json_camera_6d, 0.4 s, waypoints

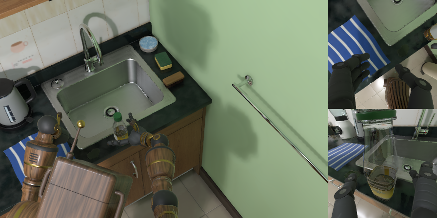R -198 104 1995, -77 -16 61, 54 -68 50, 126, tips 0 -72 146, 23 93 137, 0 72 147, -23 96 134. L -426 148 1890, 6 37 93, 99 9 -10, 60, tips 0 39 145, 23 -38 146, 0 -38 147, -23 -38 147. Camera 1884, -3 -61 -79
{"right": {"position": [-0.198, 0.104, 1.995], "rotation": [-0.341, -0.711, -0.615, 0.535, -0.684, 0.495], "gripper": 0.126, "thumb": [0.000, -0.072, 0.146], "index": [0.023, 0.093, 0.137], "middle": [0.000, 0.072, 0.147], "ring": [-0.023, 0.096, 0.134]}, "left": {"position": [-0.426, 0.148, 1.890], "rotation": [0.122, -0.923, 0.365, 0.991, 0.090, -0.102], "gripper": 0.060, "thumb": [0.000, 0.039, 0.145], "index": [0.023, -0.038, 0.146], "middle": [0.000, -0.038, 0.147], "ring": [-0.023, -0.038, 0.147]}}

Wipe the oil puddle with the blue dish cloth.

{"right": {"position": [-0.184, 0.106, 1.984], "rotation": [-0.338, -0.712, -0.616, 0.532, -0.684, 0.499], "gripper": 0.126, "thumb": [0.000, -0.075, 0.145], "index": [0.023, 0.099, 0.132], "middle": [0.000, 0.073, 0.147], "ring": [-0.023, 0.102, 0.129]}, "left": {"position": [-0.427, 0.148, 1.890], "rotation": [0.122, -0.923, 0.364, 0.991, 0.090, -0.102], "gripper": 0.060, "thumb": [0.000, 0.040, 0.145], "index": [0.023, -0.038, 0.146], "middle": [0.000, -0.038, 0.147], "ring": [-0.023, -0.038, 0.147]}}
